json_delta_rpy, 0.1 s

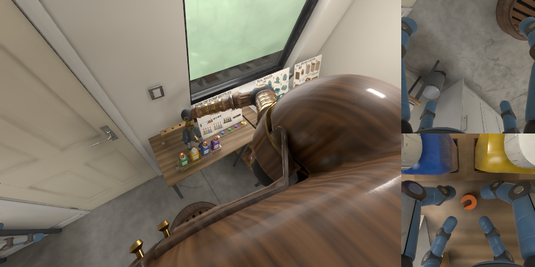R 534 -287 855, -20 2 -98, 76 64 -14, 63, tips 0 -41 179, 42 0 179, 0 42 179, -42 0 179. L 366 515 1193, 0 0 -100, 0 -100 0, 195, tips 0 110 179, 110 0 179, 0 -110 179, -110 0 179. Base. Head -35 55. Camera 94 -40 1732, 47 -33 -82, -57 -82 0

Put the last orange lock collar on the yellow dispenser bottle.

{"right": {"position": {"x": -0.5, "y": 0.3, "z": -7.7}, "grip": 0.26, "thumb": {"thumb_x": 0.0, "thumb_y": 1.0, "thumb_z": 0.0}}}
